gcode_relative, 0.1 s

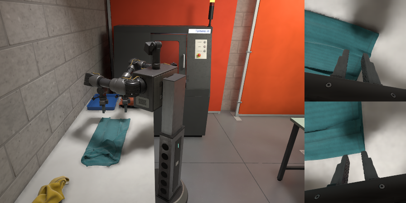R 403 -36 114, 0 0 -100, 61 -79 0, 25. L 557 94 114, 0 0 -100, 60 -80 0, 26. Base. Camera -774 1258 934, 52 -76 -39, -82 -57 1

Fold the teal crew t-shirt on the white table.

T1 G91 G1 X0.0 Y-1.2 Z-1.3 A0.2 B0.1 C-0.2 S25.5
T2 G91 G1 X2.2 Y-2.4 Z-1.9 A0.2 B0.1 C0.0 S26.2
